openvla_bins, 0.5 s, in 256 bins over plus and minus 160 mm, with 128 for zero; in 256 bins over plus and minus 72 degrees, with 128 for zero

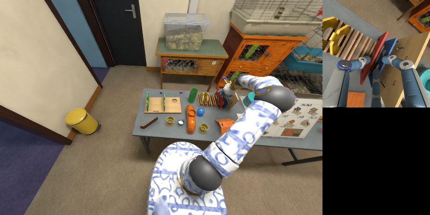R 512 -115 882, 10 19 98, 99 2 -11, 32, tips 0 -24 147, 21 12 147, -21 12 147. Base. Camera 783, 0 -58 -82

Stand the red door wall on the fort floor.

131 141 164 128 127 129 28 128 136 128 122 124 128 135 125 128 128 128 128
